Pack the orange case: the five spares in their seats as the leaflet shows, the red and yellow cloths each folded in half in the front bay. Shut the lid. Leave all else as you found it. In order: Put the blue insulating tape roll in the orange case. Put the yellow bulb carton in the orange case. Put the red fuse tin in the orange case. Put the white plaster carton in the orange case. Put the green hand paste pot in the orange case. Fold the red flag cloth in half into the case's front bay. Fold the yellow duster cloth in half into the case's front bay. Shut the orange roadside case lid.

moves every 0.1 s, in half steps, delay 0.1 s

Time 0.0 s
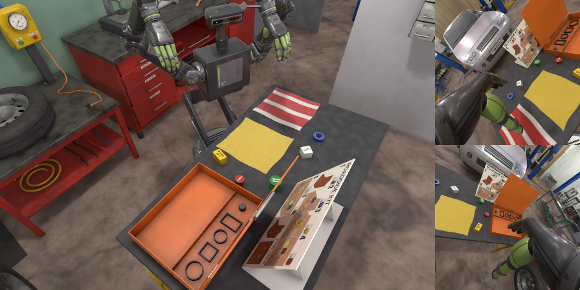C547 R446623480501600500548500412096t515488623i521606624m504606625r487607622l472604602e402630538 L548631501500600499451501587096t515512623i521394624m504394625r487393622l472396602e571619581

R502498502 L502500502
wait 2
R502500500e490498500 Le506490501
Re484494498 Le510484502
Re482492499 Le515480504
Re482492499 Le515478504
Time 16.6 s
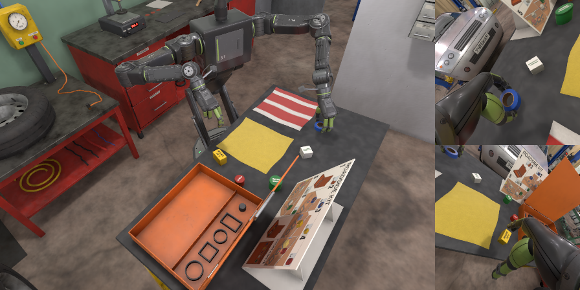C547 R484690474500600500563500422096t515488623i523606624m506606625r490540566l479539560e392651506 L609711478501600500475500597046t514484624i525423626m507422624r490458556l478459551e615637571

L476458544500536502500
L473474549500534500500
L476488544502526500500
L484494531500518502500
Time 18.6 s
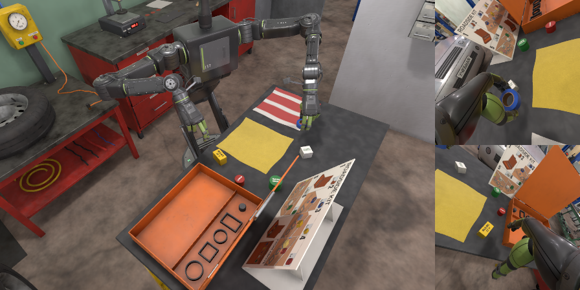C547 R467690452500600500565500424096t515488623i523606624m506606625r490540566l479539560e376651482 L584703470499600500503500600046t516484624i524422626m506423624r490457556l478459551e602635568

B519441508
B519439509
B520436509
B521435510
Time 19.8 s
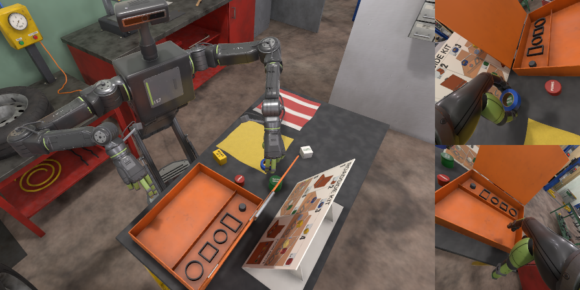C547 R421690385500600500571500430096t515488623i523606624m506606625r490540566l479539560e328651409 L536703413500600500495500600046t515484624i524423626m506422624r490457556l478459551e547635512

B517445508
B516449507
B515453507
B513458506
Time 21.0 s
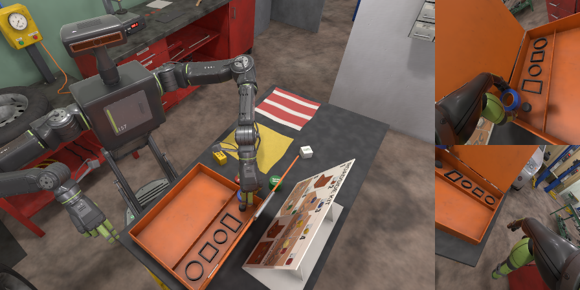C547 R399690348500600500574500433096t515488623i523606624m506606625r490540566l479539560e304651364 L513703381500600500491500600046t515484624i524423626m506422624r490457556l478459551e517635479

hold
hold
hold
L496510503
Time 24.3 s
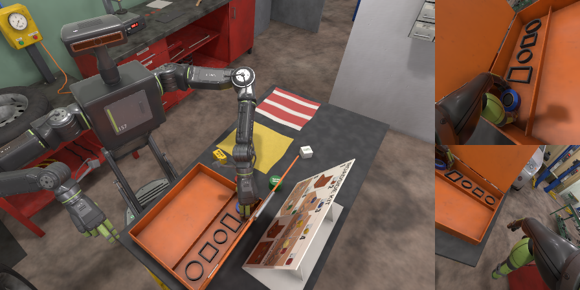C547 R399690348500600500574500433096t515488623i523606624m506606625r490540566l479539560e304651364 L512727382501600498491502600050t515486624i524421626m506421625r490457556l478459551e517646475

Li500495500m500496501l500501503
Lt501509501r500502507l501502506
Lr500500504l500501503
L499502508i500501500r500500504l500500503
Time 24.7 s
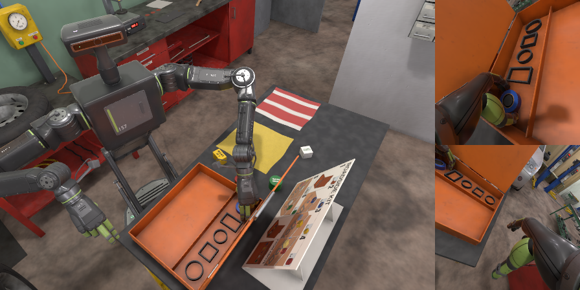C547 R399690348500600500574500433096t515488623i523606624m506606625r490540566l479539560e304651364 L512727382501600498491502600060t515489624i524414626m506415625r490459560l478460555e517646475

L500492510t501507500r500500502l500500502
L501468508r500500502
L501444504t500499500e500468514
L499426504t500496500r500501501l501500501
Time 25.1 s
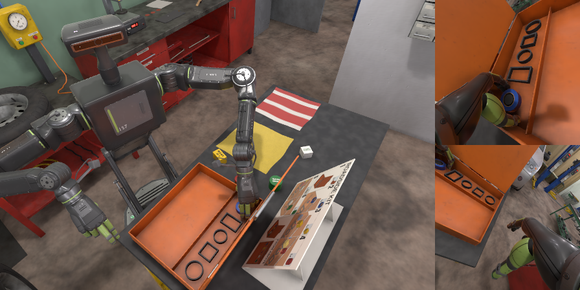C547 R400690348500600500574500433096t515488623i523606624m506606625r490540566l479539560e304651364 L512725383500600498491502600066t516496625i524415626m506415625r490459564l478460558e518645476

L495424509500502500500t499495500i500504500m500504500r500501501l501501501
L495432521500510500500t499496500
L493450537500518500500t500496500
L488472556500528500500t500496500
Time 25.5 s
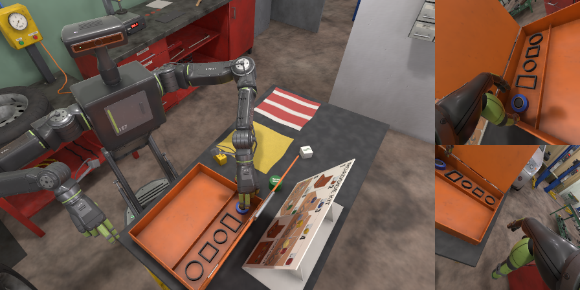C547 R399690348500600500574500433096t515488623i523606624m506606625r490540566l479539560e304651364 L511710385501600498494502600059t515492625i524418626m506418626r490460566l479461559e518638482

L484490569500534500500t500498500i500502500m500502500e506506564
L483498575500536500500t500492499i500505499m500504499r500500498l500499499
L483500575502538500500t500498500i500501500m500501500r500500501l500499500
L483504575502538502500i500498500m500498500r500500501l500500501
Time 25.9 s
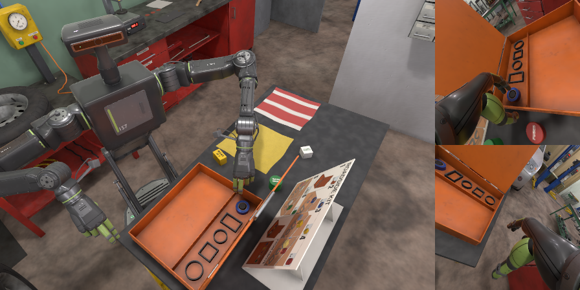C547 R400690348500600500574500433096t515488623i523606624m506606625r490540566l479539560e304651364 L508706398501600497517502599051t515487624i524421626m506421625r490460565l479461559e519639495

L483502575502538502500
L483502575502536500500t500501500
L481502578500538500500t500501500
L481502578500538502500e488510552
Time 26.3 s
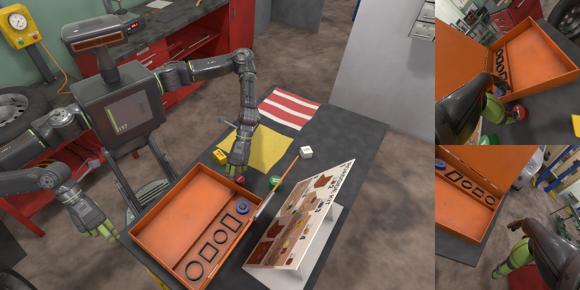C547 R400690348500600500574500433096t515488623i523606624m506606625r490540566l479539560e304651364 L505707414501600499543501590052t515486625i524419626m506419625r490460566l479461560e518644509

L483502575502538502500
L483504573502538500500
L483506573502536500500
L484510571502534500500
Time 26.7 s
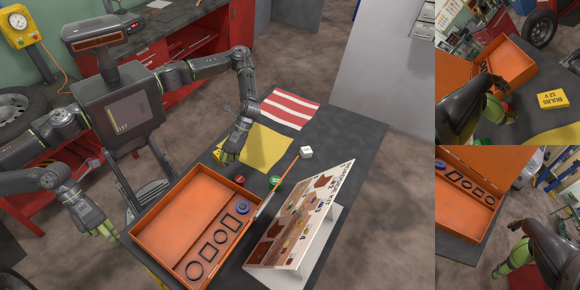C547 R400690348500600500574500433096t515488623i523606624m506606625r490540566l479539560e304651364 L501708430500600499566501575053t515487625i524419625m506419625r490460566l479461560e515646520

L487514563502532500500
L489512548502526500500
L493508531502516500500
L496504515502508502500
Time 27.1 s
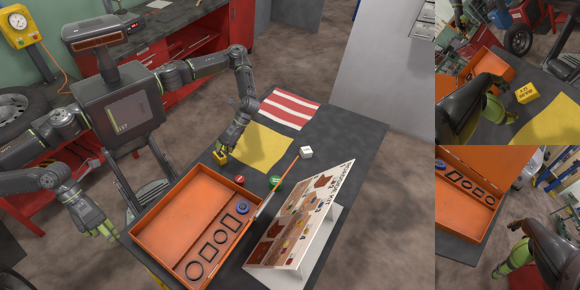C547 R400690348500600500574500433096t515488623i523606624m506606625r490540566l479539560e304651364 L498710443501600499582500558053t515487625i524419625m506419625r490460566l479461560e512648527

L499502504
hold
hold
hold
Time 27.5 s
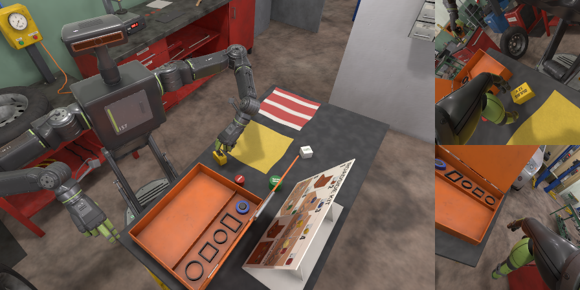C547 R400690348500600500574500433096t515488623i523606624m506606625r490540566l479539560e304651364 L498711445500600500584500555053t515487625i524419625m506419625r490460566l479461560e512649527

hold
hold
hold
L500500500
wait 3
L490502501
L482506505500500498500
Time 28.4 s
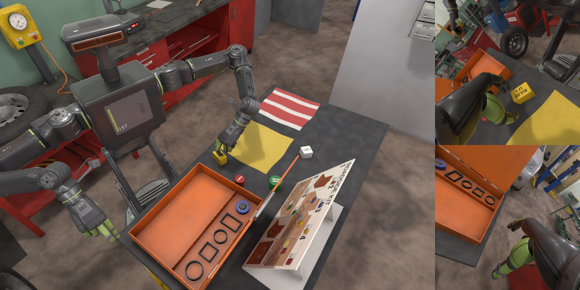C547 R400690348500600500574500433096t515488623i523606624m506606625r490540566l479539560e304651364 L498712445500600500584500555053t515487625i524419625m506419625r490460566l479461560e512649527

L471514506
L465520507
L469528507
L477532506
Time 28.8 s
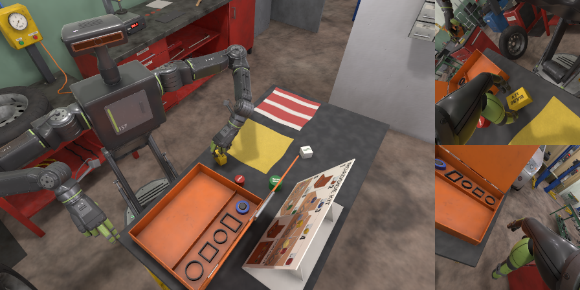C547 R400690348500600500574500433096t515488623i523606624m506606625r490540566l479539560e304651364 L492715446501600500584499555053t515487625i524419625m506419625r490460566l479461560e512649528

L488534502
L496532501
L498524500
L500514502
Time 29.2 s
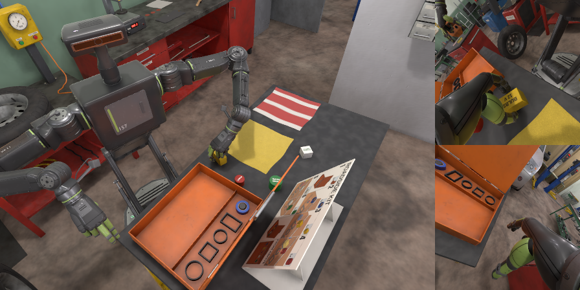C547 R400690348500600500574500433096t515488623i523606624m506606625r490540566l479539560e304651364 L490723447500600500584500555053t515487625i524419625m506419625r490460566l479461560e512651527

L500506502
hold
hold
Lt500495500i500505500m500505500
hold
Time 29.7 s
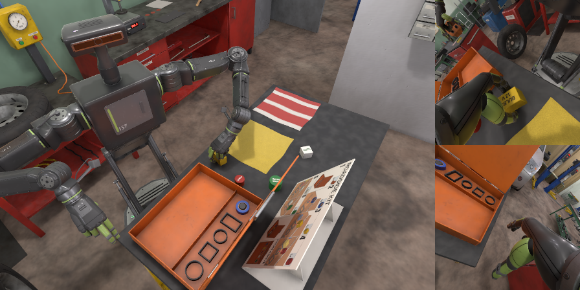C547 R400690348500600500574500433096t515488623i523606624m506606625r490540566l479539560e304651364 L490724447501600500584500555053t515487625i524419626m506419625r490460566l479461560e512651527

Lt500495500i500505500m500505500
Lt500496500i500505500m500505500
Lt500496500i500505500m500505500
Lt500496500i500505500m500505500
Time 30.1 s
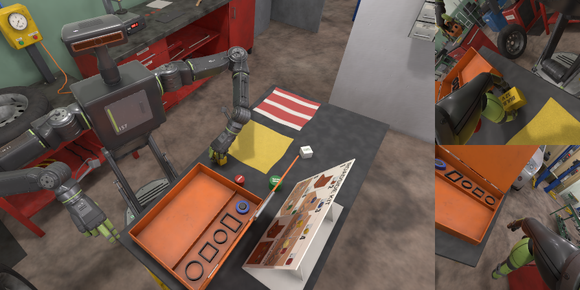C547 R400690348500600500574500433096t515488623i523606624m506606625r490540566l479539560e304651364 L490724447501600500584500555040t515481625i524426626m506426625r490460566l479461560e512651527

Lt500496500i500505500m500505500
Lt500495500i500506500m500505500
Lt500494499i500503499m500502499
Lt501481495i499509498m500508497r500500497l500500498
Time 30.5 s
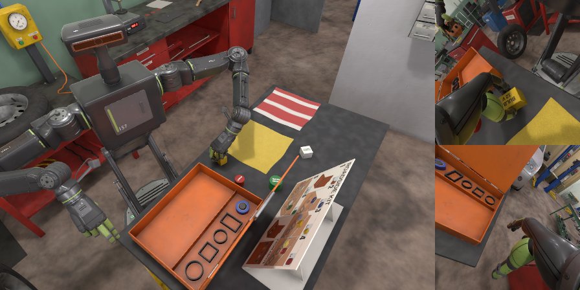C547 R400690348500600500574500433096t515488623i523606624m506606625r490540566l479539560e304651364 L490724447501600500584500555033t515479625i524431626m506431626r490460566l479461560e512651527

Lt503468489i498514495m499513494l501500497
Lt504465487i498517495m499516494r500500497
Lt504466487i498519494m499518493r500500497l501499497
Lr500500497
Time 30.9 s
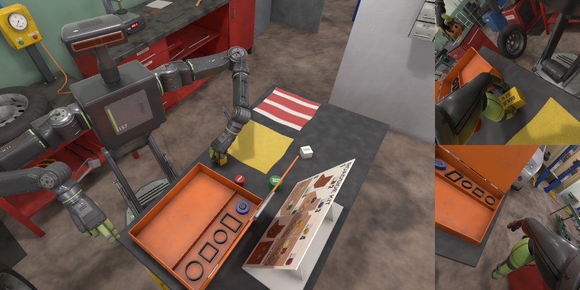C547 R400690348500600500574500433096t515488623i523606624m506606625r490540566l479539560e304651364 L490724447501600500584500555029t515475624i524431625m506431625r490460563l479461557e512651527

Lr500500497l501500498
Lr500500497l500500498
hold
L498496500r500499497l500500498
L498486500
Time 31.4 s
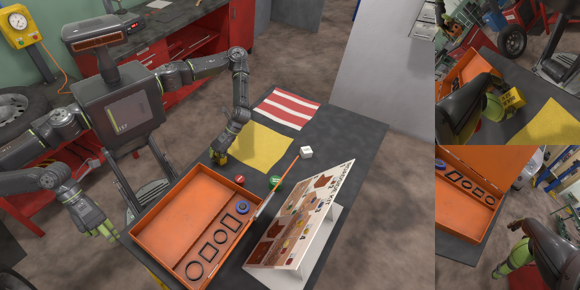C547 R400690348500600500574500433096t515488623i523606624m506606625r490540566l479539560e304651364 L490724447501600500584500555029t515475624i524431625m506431625r490460559l479460554e512651527

L500474500l500499498
L502456498498498500500
L501438492r500499499e497486507
L502426475498496500500e503482491
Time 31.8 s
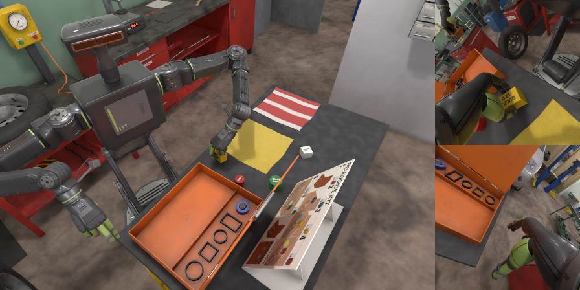C547 R400690348500600500574500433096t515488623i523606624m506606625r490540566l479539560e304651364 L490717446501600499583500556029t515475624i524431625m506431625r490459557l478459552e512650528

L506426457496492501500e509480476
L508440434494488503500t503466487r499498499l500499499e518482455
L512456415492488503500e523480438
L514476403492488503500
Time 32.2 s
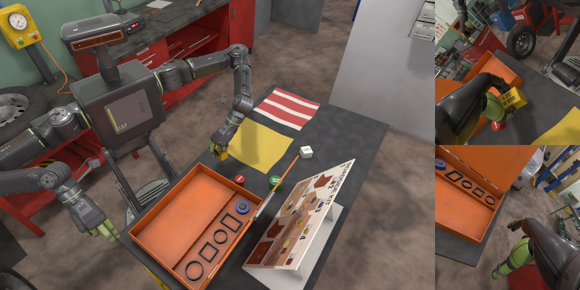C547 R400690348500600500574500433096t515488623i523606624m506606625r490540566l479539560e304650364 L492703435499600496579503561029t515475624i524431625m506431625r490457556l478459551e514646524

L515492397492488503500
L514500393492486503500
L514502391490486501500
L514502391490486501500e507494414
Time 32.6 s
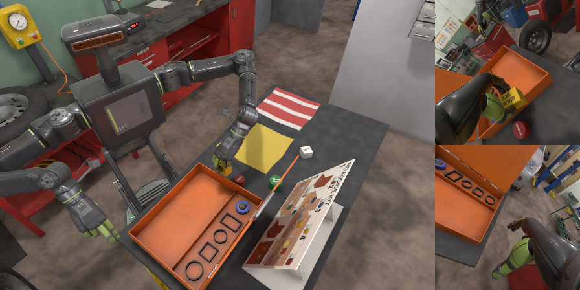C547 R400690348500600500574500433096t515488623i523606624m506606625r490540566l479539560e304651364 L495702412497600491573508568029t515475624i524431625m506431625r490457556l478458551e518644506

L514502393490486501500
L514502393492486501500
L515508395492488501500
L515518401490488501500
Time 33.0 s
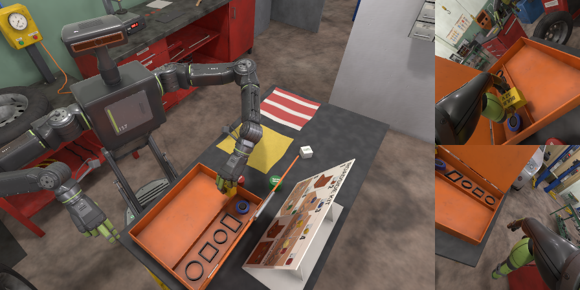C547 R400690348500600500574500433096t515488623i523606624m506606625r490540566l479539560e304651364 L498703388497599485566513574029t515475624i524431625m506431625r490457556l478458551e519644487

L513526413490488501500e487524427
L511526436492490501500e485520444
L506518461
L504512483498496498500
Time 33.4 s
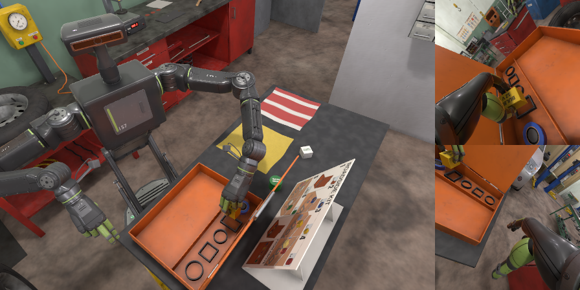C547 R400690348500600500574500433096t515488623i523606624m506606625r490540566l479539560e304650364 L500708371497598480561518578029t515475624i524431625m506431625r490457556l478458551e516648471

hold
hold
hold
L500500502
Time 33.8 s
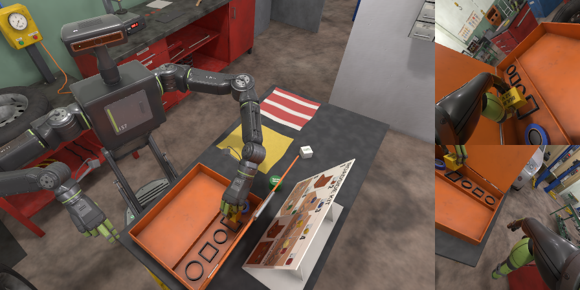C547 R400690348500600500574500433096t515488623i523606624m506606625r490540566l479539560e304650364 L501708369498598480560518578029t515475624i524431625m506431625r490457556l478458551e516649469

hold
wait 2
L501498504
hold
hold
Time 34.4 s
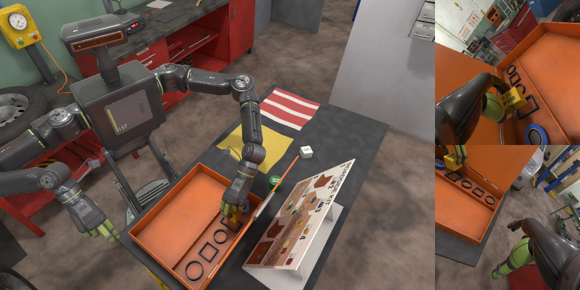C547 R400690348500600500574500433096t515488623i523606624m506606625r490540566l479539560e304651364 L501709369498598479560518578029t515475624i524431625m506431625r490457556l478458551e516649469

hold
L498508500500502502500
L498518498
L499530496502504502500
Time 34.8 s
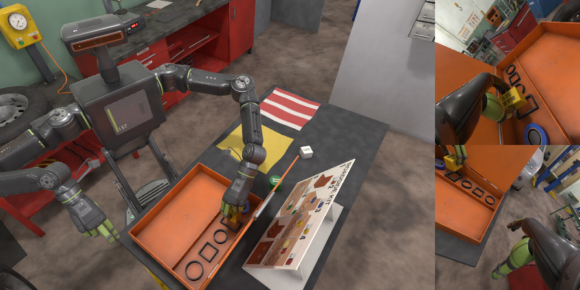C547 R400690348500600500574500433096t515488623i523606624m506606625r490540566l479539560e304651364 L501710369497598480560518578029t515475624i524431625m506431625r490457556l478458551e516650469

L501534494
L497530496502502500500
L498520500
L501512504
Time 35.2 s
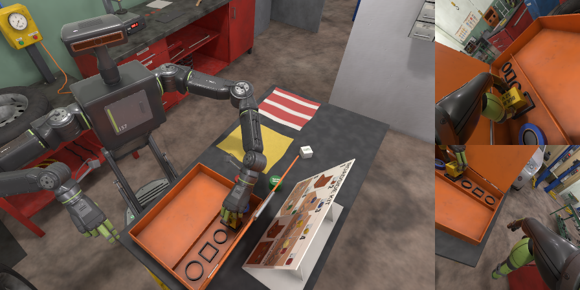C547 R400690348500600500574500433096t515488623i523606624m506606625r490540566l479539560e304651364 L500717368496598481562517577029t515475624i524431625m506431625r490457556l478458551e514655466

L501508504500500500500
L499506506502500500500
L499504506504500499500
L499500504506500499500
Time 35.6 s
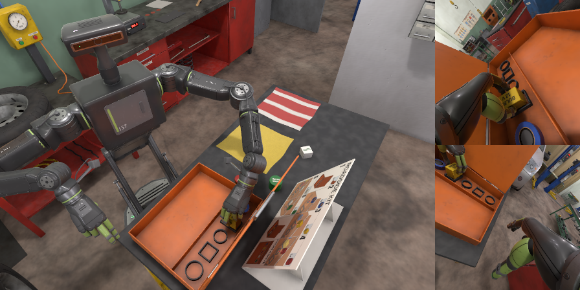C547 R400690348500600500574500433096t515488623i523606624m506606625r490540566l479539560e304651364 L500719368496598482562516577029t515475624i524431625m506431625r490457556l478458551e514656465

L498502502510500500500
L498504498514502500500
L499506494518500497500
L497506494518500497500e482484462
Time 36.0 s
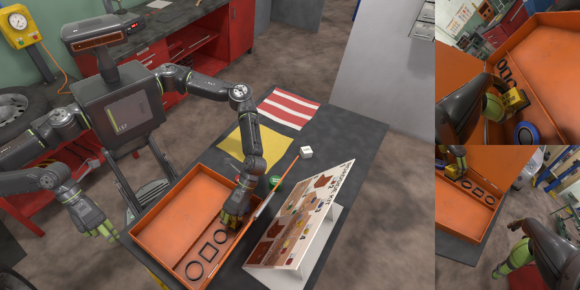C547 R400690348500600500574500433096t515488623i523606624m506606625r490540566l479539560e304651364 L500720368497600491562509578029t515475624i524431625m506431625r490457556l478458551e513655462

L499506494516500498500
L499508496512500498500
L498510498
L500508500502500500500
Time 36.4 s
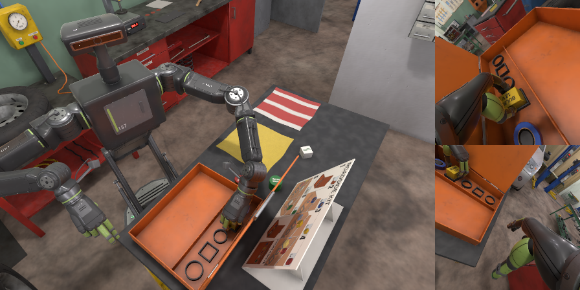C547 R400690348500600500574500433096t515488623i523606624m506606625r490540566l479539560e304650364 L500723367498600502562500578029t515476624i524431625m506431625r490457556l478458551e509653455

L500510500
hold
Li497519494m500516494
hold
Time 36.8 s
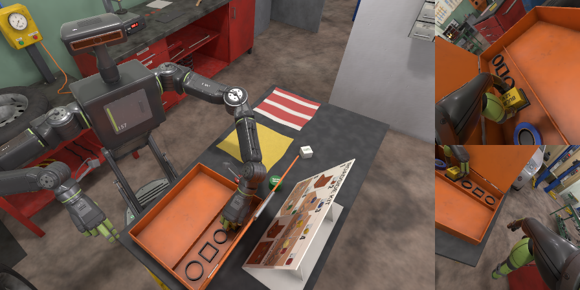C547 R399690348500600500574500433096t515488623i523606624m506606625r490540566l479539560e304650364 L500723367498600502562499579029t516476624i524432625m506432625r490457556l478458551e509654454

hold
L500510502t502473491i499514496m500512496
Lt500491498i500505499m500504499
Lt500501500i500499500m500499500
Lt500503500i499497500m499497500
Lt500504500i500494500m500495500
Lt500505500i500492500m500492500r500502504l500501504
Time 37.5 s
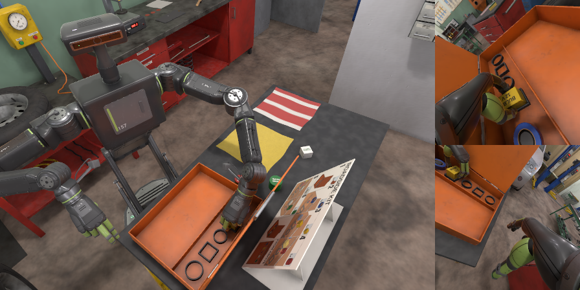C547 R400690348500600500574500433096t515488623i523606624m506606625r490540566l479539560e304650364 L500724367498600502562499579034t516479624i523430625m507430625r490457556l478458551e508654453

Lt499504500i500495500m500494501r500501504l500501503
Lm500498501r500502507l501502505
R501498504t500505501i500492501m500494500 L501496504t499500500i500501500r500501504l501501502
R511500508t500512501i500485501m500488500 L500488502t500499500r500500503l501502503
